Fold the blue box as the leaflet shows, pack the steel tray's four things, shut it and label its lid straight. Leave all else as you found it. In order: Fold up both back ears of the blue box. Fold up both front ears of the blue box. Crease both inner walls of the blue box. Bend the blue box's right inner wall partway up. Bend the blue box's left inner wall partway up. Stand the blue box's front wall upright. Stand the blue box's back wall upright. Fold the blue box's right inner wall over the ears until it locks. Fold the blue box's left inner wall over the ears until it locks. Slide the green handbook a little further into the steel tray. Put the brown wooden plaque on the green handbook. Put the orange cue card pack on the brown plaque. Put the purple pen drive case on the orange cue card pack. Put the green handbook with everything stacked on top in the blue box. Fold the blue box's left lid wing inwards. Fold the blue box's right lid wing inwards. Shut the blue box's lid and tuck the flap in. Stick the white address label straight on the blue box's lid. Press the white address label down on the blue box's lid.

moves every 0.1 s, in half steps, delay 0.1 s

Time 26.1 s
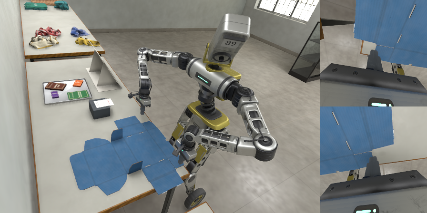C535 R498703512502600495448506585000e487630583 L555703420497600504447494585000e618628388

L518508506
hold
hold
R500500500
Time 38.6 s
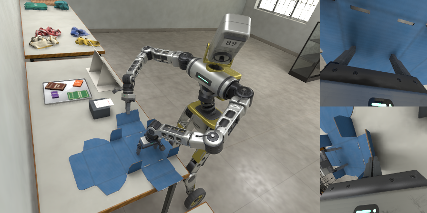C535 R474700504509588453452545575002e493631594 L509718448490598516415500447100e577647407

R516474469513500507500
R523466459519498511500
R527466451520498512500
R531472445521498511500
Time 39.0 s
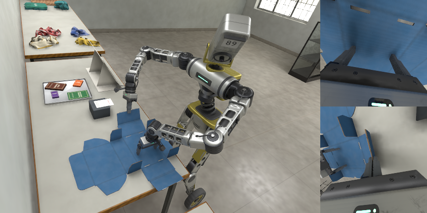C535 R476694500501594465449531581001e489629589 L509718448490598516415500447100e577647407

R534478443520500512500e467490419
R534484440519500511500
R536492439519498511500
R536502439521498511500
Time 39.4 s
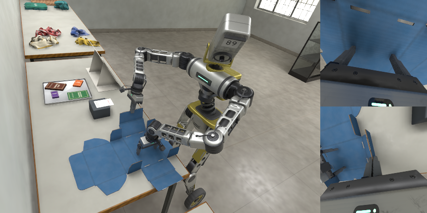C535 R482686491488598485447506585001e482626570 L509718448490598516415500447100e576647407

R533510441519500511518
R518518465
R499510493495500497509
R491472507489508489500
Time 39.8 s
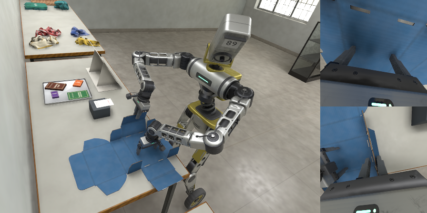C535 R488685481479598500447488584020e480625550 L509718448489598517415500447100e577647407

R492446503485518484506
R501466489487536480500
R512504473492550473508 L500526503
R517524464492558471500 L498488504
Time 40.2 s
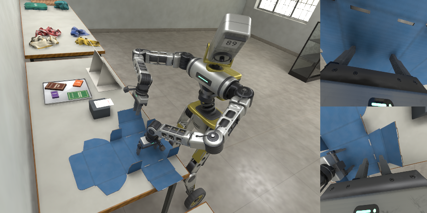C535 R488678481489599493460502592032e480624556 L509718448490598517415500447100e577647407

R518528465493560472511 L501446502502504503500
R521530468492560473500 L516426472499522508500
R521534468493558475514 L539440439496544511489
R519540470493558475500 L551468419497558512500
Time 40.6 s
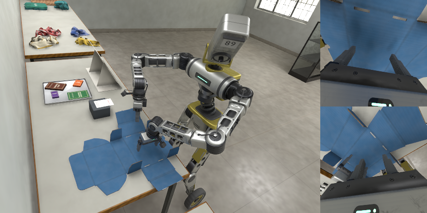C535 R492683474507599489505511599051e480630552 L510709446488598517412498454100e579642403

R516544472494560477515 L554486414496564514488
R517546474494562477500 L556496413494566515500
R517548474494560477515e508532504 L555496411494566515488
R519554470494560477500e510534503 L556498410494564515500
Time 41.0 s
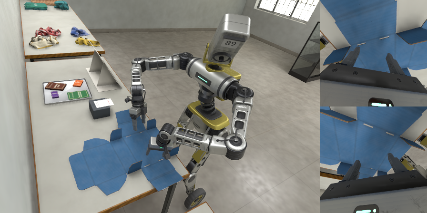C535 R497694467519596477556509583093e483639552 L523704425486597520401485504065e600636392

R521560465494558477505 L554498414492564516488
R528570458494544482500 L549506420489562521500
R528576452493528488500 L544512427485560530492
R523570461495514494500 L539518433484556535500
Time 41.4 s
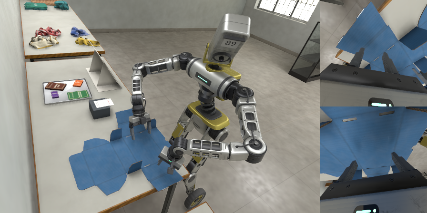C535 R501706460522592467581501558100e485646550 L533704409483596521414475544053e613634389

R514558479498504497500 L533520441484550535495
R507548492 L520514464490530523500
R502540499 L506506488496510508500
R501536502
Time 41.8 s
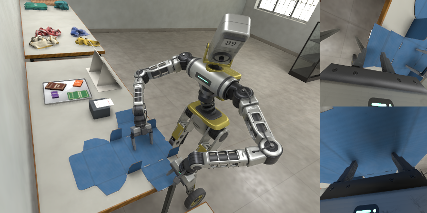C535 R504717454523590462585500553099e489653545 L541707397467592519442464573040e627634390

hold
hold
hold
R501536502
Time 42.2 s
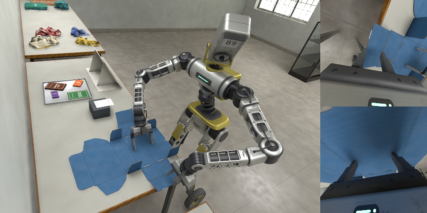C535 R504717454524589462585500553099e489653545 L541707397467593519442464573040e627634390

hold
hold
L495504497
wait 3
L499534493509500505500
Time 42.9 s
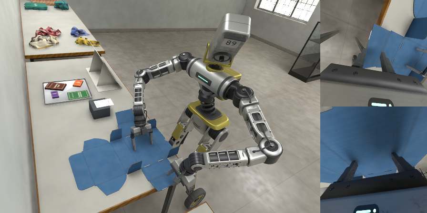C535 R504717454524589462585500553099e489653545 L540707397467593519442464573040e627634390

L498558491515500509500e498520504
L491546505511500507500e491512502
L482512519e490506500
L483482521502504503500e497498500
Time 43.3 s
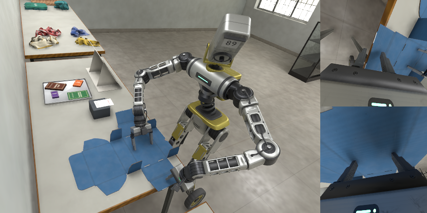C535 R504717454524589462585500553099e489653545 L539715398463589526444456570040e625637390

L488464520502508503500
L484458525502508506500
L484458528502508506496
L483458526501508504500
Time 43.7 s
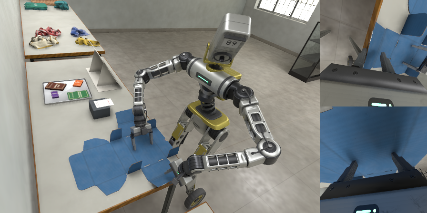C535 R504717454524589462585500553099e489653545 L538708401461588527448455572040e626635390

L485460522501508502481
L490476513501504502500
L494492505501502502482
hold
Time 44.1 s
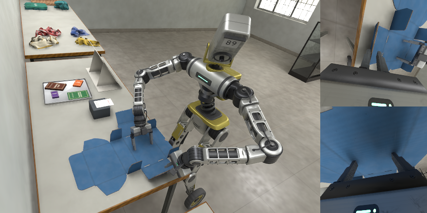C535 R504717454524589462585500553099e489653545 L535700406461587529452454575018e626633390

hold
hold
L490502510503500500500
L485490520496500495500
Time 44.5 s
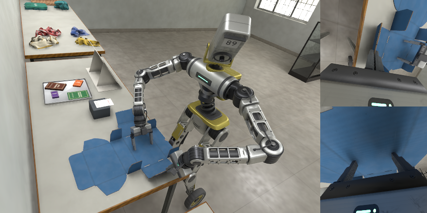C535 R504717454524589462585500553099e489653545 L536699405461588528452455575001e626633389

L478476530488502491500
L473468539483502488500
L468468546482502486500
L464472551482502486500
